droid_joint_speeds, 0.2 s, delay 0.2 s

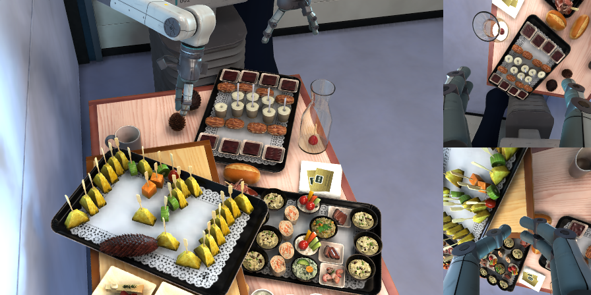R joints 135 33 -122 75 -80 85 47, 671 -246 337, 25 -26 -93, -94 17 -30, 12, tips 0 -17 144, 12 12 145, -12 12 145. L joints 142 27 -119 79 -53 92 -47, 555 108 414, 0 0 -100, 0 -100 0, 126, tips 0 75 145, 12 -74 147, -12 -74 147. Torso joints 217. Camera 1721 -518 1354, -64 23 -74, 34 94 1

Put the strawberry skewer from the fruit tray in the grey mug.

[-0.22, -0.14, 0.01, -0.45, -0.04, -0.13, -0.39, 0.88, 0.000, -0.062, 0.034, 0.000, 0.059, 0.027, 0.000, 0.059, 0.027, 0.01, 0.01, 0.00, 0.02, 0.00, 0.00, 0.01, 0.00, 0.000, 0.000, 0.000, 0.000, 0.000, 0.000, 0.000, 0.000, 0.000, 0.000]
